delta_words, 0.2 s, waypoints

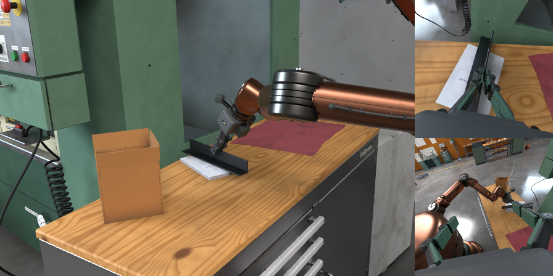R 465 45 1442, -63 47 -63, -72 -3 70, 138. L 11 483 1396, -39 76 51, 79 0 61, 4. Camera 539, -1 30 95, 100 4 0

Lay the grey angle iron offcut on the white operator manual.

R right 1 tipaway 0 L right 2 near 1 tipaway 0 close 4
